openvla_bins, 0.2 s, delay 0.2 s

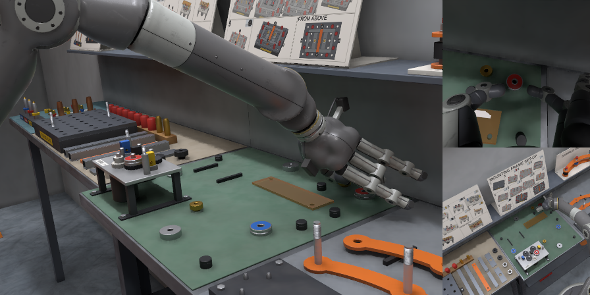R 273 70 966, 63 58 52, 59 8 -80, 39, tips 0 -32 158, 30 122 159, 0 30 161, -30 123 159. Base. Camera 388, -9 -96 -27

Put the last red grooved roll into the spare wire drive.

131 131 131 128 128 128 75 128 127 128 128 128 128 128 129 128 128 128 128 128 128 128
